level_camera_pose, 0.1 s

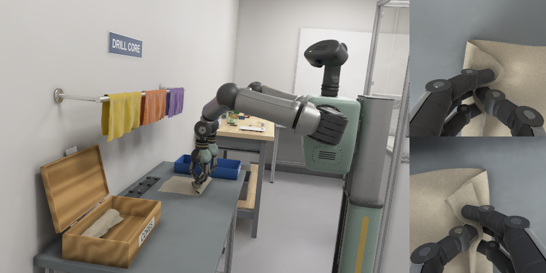R 46 471 1703, -1 100 1, 98 1 -22, 0, tips 0 -8 144, 23 -8 142, 0 9 148, -23 -2 144. L 11 474 1562, 1 100 0, -98 1 22, 0, tips 0 6 144, 23 9 141, 0 -9 148, -23 4 144. Base. Camera 534, 1 17 98, 100 -7 0
R511618676499600501598501478000t500500500i500500500m500500500r500500500 L503618641501600500402501522000t500500500i500500500m500500500r500500500 B500500500

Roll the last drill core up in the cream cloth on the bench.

R509618676499600501598501478000t500519490m500484493r500495498 L500619641501600500402501522000t500481489i500501499m500517493r500506496
